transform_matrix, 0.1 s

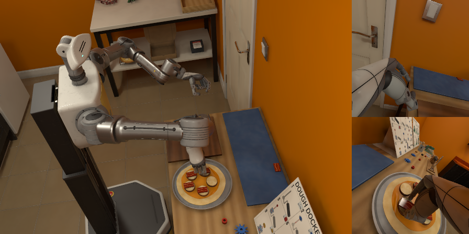R 487 -266 39, 14 -2 -99, -13 -99 0, 16, tips 15 28 134, 17 74 135, 7 47 80, -11 44 71. L 612 147 134, 16 -75 -64, -98 -21 0, 17, tips 16 -27 123, 18 -74 124, 7 -47 80, -11 -43 71. Base. Camera 295 -1196 1330, 8 71 -70, 97 -22 -12
right matrix: 0.981 -0.133 0.139 0.487 -0.132 -0.991 -0.016 -0.266 0.139 -0.002 -0.990 0.039; gripper: 0.016; thumb: 0.015 0.028 0.134; index: 0.017 0.074 0.135; middle: 0.007 0.047 0.080; ring: -0.011 0.044 0.071
left matrix: 0.137 -0.978 0.158 0.612 -0.630 -0.209 -0.748 0.147 0.765 0.003 -0.644 0.134; gripper: 0.017; thumb: 0.016 -0.027 0.123; index: 0.018 -0.074 0.124; middle: 0.007 -0.047 0.080; ring: -0.011 -0.043 0.071
base: 0.000 0.000 0.000

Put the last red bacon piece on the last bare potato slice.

right matrix: 0.981 -0.133 0.138 0.488 -0.132 -0.991 -0.016 -0.266 0.139 -0.002 -0.990 0.040; gripper: 0.018; thumb: 0.014 0.027 0.134; index: 0.016 0.075 0.135; ring: -0.011 0.044 0.072
left matrix: 0.136 -0.978 0.158 0.612 -0.630 -0.209 -0.748 0.147 0.764 0.002 -0.645 0.134; index: 0.017 -0.074 0.124; middle: 0.006 -0.047 0.080
